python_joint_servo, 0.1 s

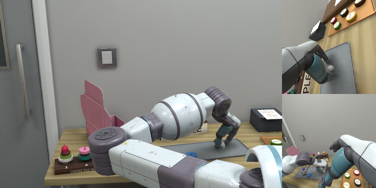R joints 93 33 -17 130 67 -81 69, 634 -30 310, 7 78 -62, 94 15 29, 119, tips 21 -14 152, 30 130 154, 6 130 155. L joints 117 55 -75 111 65 -64 7, 794 195 26, 22 22 -95, -70 71 0, 21, tips 21 -29 153, 23 -87 155, 9 -54 93. Torso joints 277. Base. Camera -534 402 660, 95 9 -31, 8 -100 -2
right.servo_j([1.615, 0.577, -0.301, 2.276, 1.168, -1.420, 1.197])
right.gripper.move(0.119)
right.move_thumb(0.021, -0.014, 0.152)
right.move_index(0.030, 0.130, 0.154)
right.move_middle(0.006, 0.130, 0.155)
left.servo_j([2.035, 0.956, -1.311, 1.938, 1.131, -1.125, 0.127])
left.gripper.move(0.021)
left.move_thumb(0.021, -0.029, 0.153)
left.move_index(0.023, -0.087, 0.155)
left.move_middle(0.009, -0.054, 0.093)
torso.move(0.277)
base.move(0.000, 0.000, 0.000)

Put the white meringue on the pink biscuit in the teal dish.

left.servo_j([2.034, 0.956, -1.311, 1.938, 1.130, -1.124, 0.126])
left.gripper.move(0.018)
left.move_thumb(0.021, -0.033, 0.153)
left.move_index(0.023, -0.084, 0.155)
left.move_middle(0.009, -0.054, 0.092)
